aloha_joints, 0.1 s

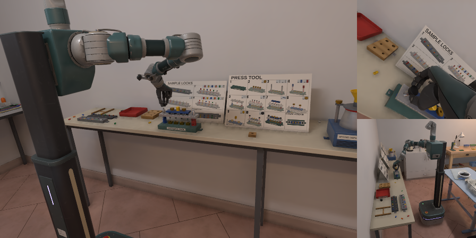R joints 86 48 -109 113 -141 62 -96, 542 -124 148, 0 0 -100, 100 -1 0, 20, tips 16 27 124, 25 62 126, 7 62 125, -10 43 56, -22 42 51. Torso joints 774. Base. Camera -548 -750 457, 85 42 -31, 42 -91 -8
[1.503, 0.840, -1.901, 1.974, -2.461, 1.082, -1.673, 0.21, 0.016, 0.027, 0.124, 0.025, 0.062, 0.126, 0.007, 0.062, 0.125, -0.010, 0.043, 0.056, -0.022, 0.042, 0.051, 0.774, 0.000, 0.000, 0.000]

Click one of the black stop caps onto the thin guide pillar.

[1.497, 0.836, -1.901, 1.973, -2.476, 1.083, -1.664, 0.05, 0.019, 0.042, 0.120, 0.023, 0.051, 0.122, 0.006, 0.056, 0.123, -0.011, 0.044, 0.055, -0.021, 0.042, 0.051, 0.774, 0.000, 0.000, 0.000]
